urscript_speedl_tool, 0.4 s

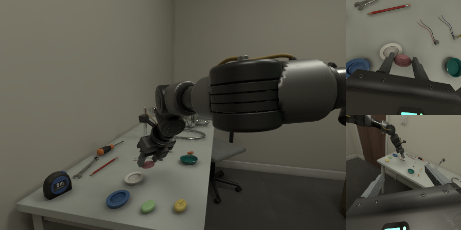R 461 80 744, -95 23 -20, -29 -44 85, 110. L -83 297 644, -36 81 46, 78 -1 63, 49. Camera 370, 0 21 98, 100 -1 0

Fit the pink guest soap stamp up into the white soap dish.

speedl(in_tool([0.000, 0.000, 0.000, 0.00, 0.00, 0.00]), a=5) # right
rq_move(0) # right
speedl(in_tool([-0.009, -0.029, 0.012, 0.59, -0.01, -0.81]), a=5) # left
rq_move(153) # left
